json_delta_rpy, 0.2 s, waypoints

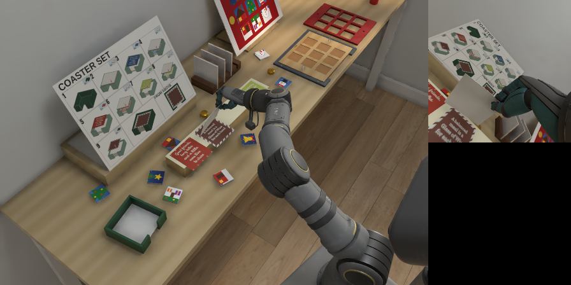R 657 -113 175, 49 11 -86, 84 19 51, 0, tips 13 36 104, 18 42 105, 2 43 104. Base. Camera -32 515 1094, 49 -43 -76, -66 -75 0

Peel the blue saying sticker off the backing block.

{"arm": {"position": {"x": -10.6, "y": 63.2, "z": -3.4}, "rotation": {"roll": 0.3, "pitch": 0.4, "yaw": 1.5}, "thumb": {"thumb_x": 5.8, "thumb_y": 26.8, "thumb_z": -15.0}, "index": {"index_x": -1.9, "index_y": -20.0, "index_z": -11.6}, "middle": {"middle_x": 2.4, "middle_y": -8.3, "middle_z": -4.1}}, "base": {"forward": -0.1, "left": 0.1, "turn_left": 0.0}}
